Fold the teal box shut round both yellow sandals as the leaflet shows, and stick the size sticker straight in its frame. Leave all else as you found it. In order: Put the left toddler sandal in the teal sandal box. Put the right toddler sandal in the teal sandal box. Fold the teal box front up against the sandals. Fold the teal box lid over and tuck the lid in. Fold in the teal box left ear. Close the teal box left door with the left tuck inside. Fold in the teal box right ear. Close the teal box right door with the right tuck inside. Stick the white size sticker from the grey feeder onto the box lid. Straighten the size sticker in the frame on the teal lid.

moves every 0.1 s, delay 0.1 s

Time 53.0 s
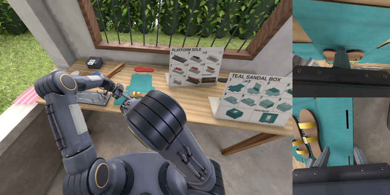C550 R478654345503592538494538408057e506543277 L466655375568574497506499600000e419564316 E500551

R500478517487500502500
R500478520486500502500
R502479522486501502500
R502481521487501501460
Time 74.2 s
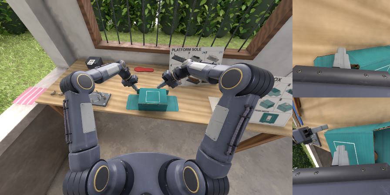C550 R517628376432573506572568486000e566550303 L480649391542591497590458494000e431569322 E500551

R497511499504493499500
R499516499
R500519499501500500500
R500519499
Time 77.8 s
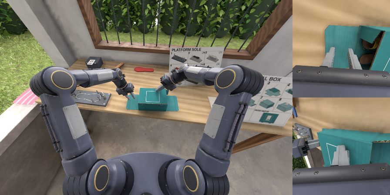C550 R516636377432573504573568496000e567554307 L469652370525597499597475494042e426555310 E500551

L486502491501500517500
L491501494500500510500
L497500498500500503500
hold
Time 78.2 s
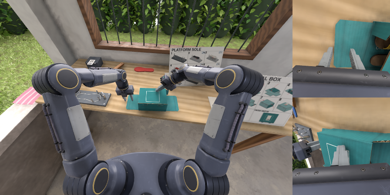C550 R516636377432573504573568496000e567554307 L466652368512599499599488494042e431552308 E500551

hold
L501503499
L502507499
L501509499
L501508498
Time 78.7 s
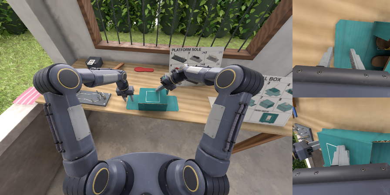C550 R516636377432573504573568496000e567554307 L466654368512599499599488494042e431553309 E500551

L504505499
L507501499
L509500500
L509500499
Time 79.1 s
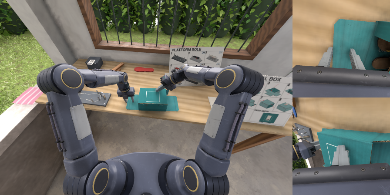C550 R516636377432573504573568496000e567554307 L467656367512599499599488495043e433553310 E500551

L509500499
L508499499
R498507498 L508496499
L508493500
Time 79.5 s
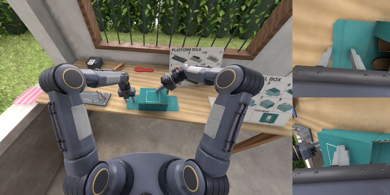C550 R517636377433574505574567496000e567554307 L468656367511599499599489495044e433553310 E500551

L508490500
L509488500
L510486500
L511485500
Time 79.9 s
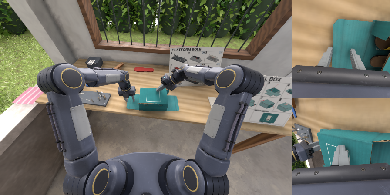C550 R517636377433574505574567496000e567554307 L469652367510599499599490495044e434551308 E500551

L514484499
L516482499
L517481499
L515484499
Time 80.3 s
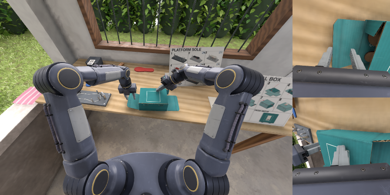C550 R517636377433574505574567496000e567554307 L471645367510599499599490495044e435549306 E500551

L504493500
L492502500500501497500
L487510500500500495500
L487515500500500493500
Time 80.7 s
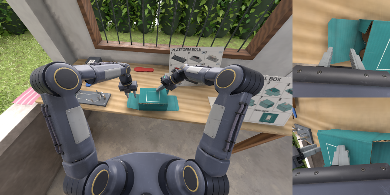C550 R516636377433574505574568496000e567554307 L471643367513599499599487494042e432549305 E500551

L489517500500500492500
L491517500500500492500
L494510500500500495500
hold
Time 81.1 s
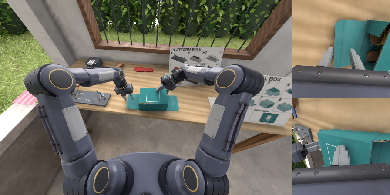C550 R516636377433574505574568496000e567553307 L466650367523597498597477494042e426552307 E500551

hold
hold
L505506499500499494500
L510511498500499489500
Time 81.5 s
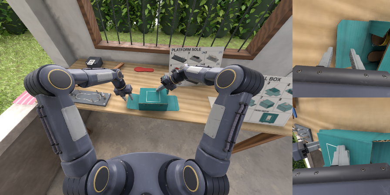C550 R516636377433574505574568496000e567554307 L467651368527596499596473495042e424553308 E500551

L511508498
L511498499500500499500
L512490499500500504500
L514484499500500508500
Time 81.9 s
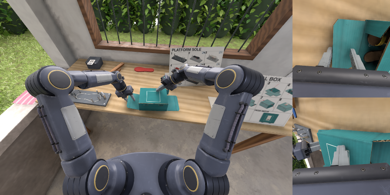C550 R517636377433574505574567496000e567553307 L471652367530595498595469495043e425553308 E500551

L514481499501500510500
L513480499501500510500
L510479499500500510500
L506478500500500510500
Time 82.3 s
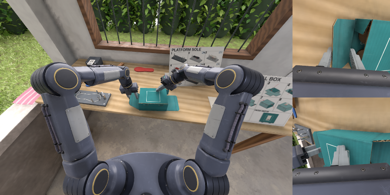C550 R516636377433574505574568496000e567553307 L476643367516599499599484495042e434549306 E500551

L503485500501500506500
hold
L499499499
L499499499500500500460
L500499499500500500460
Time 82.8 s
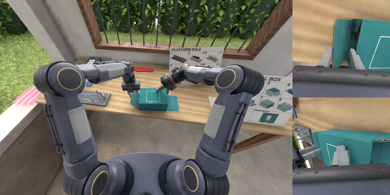C550 R516636377433574505574568496000e567553307 L477640367511599500599489495042e437548305 E500551

L500500499500500500460
hold
hold
L501500500500500500470
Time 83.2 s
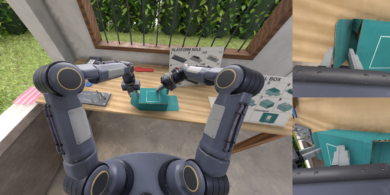C550 R516636377433574505574568496000e567553307 L477640367510599500599490495022e437548305 E500551

L501500500
hold
hold
hold
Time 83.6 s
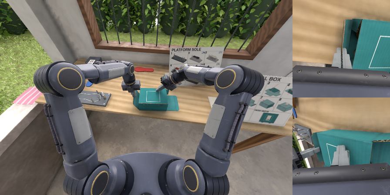C550 R516636377433574505574568496000e567554307 L477640367510599500599490495002e437548305 E500551

L494505500500500505500
L489510500500500511500
L488513500500500513500
L489514500500500514500
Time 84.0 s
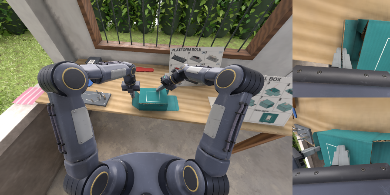C550 R516636377433574505574568496000e567554307 L473643367498600500600502495002e441548306 E500551

L491514500500500513500
L492513500500500511510
L496509499500500500509
L499504499499500488520
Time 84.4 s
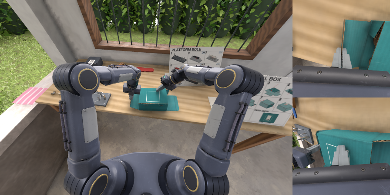C550 R516636377432574505574568496000e567554307 L470648367486599501599514495002e445549308 E500551

L500500499499500482500
L500499499499500481500
L499498499499500482500
L498498500500500483500
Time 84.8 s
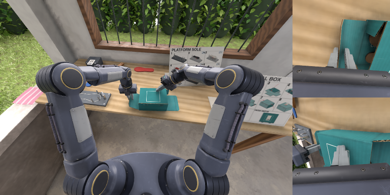C550 R516636377433574505574568496000e567553307 L470647367513599499599487495022e433550307 E500551

L498497500500499484500
L497496499499499484500
L496494499499500484500
L495492500500500484500
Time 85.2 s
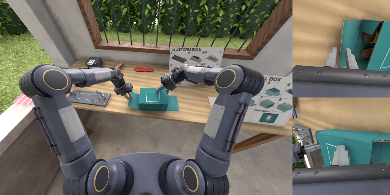C550 R516636377433574505574568496000e567553307 L469646367537593498593463496022e421552305 E500551

L494491500500500484500
L493492499499500483500
L492497499499500483500e471517500
L492503500500500484497
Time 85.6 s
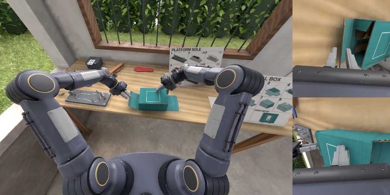C550 R516636377433574505574568496000e567554307 L466643367559581497581441496022e410557304 E500551

L491506500500500483500
L492507500499500485500
L495504500500500491500
hold
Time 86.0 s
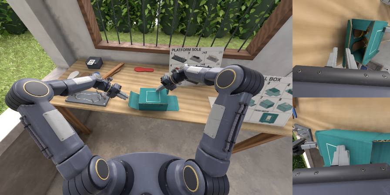C550 R517636377433574505574567496000e567554307 L463646368574567497567426497019e401565305 E500551

L500500499
hold
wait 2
L503500500
L506501500
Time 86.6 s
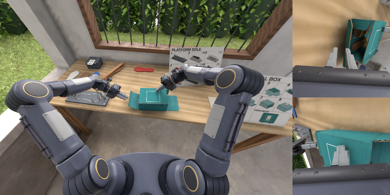C550 R516636377433574505574568496000e567554307 L463646368574567497567426497019e401565305 E500551

L507502499
L507503499
L507501499
L509499499
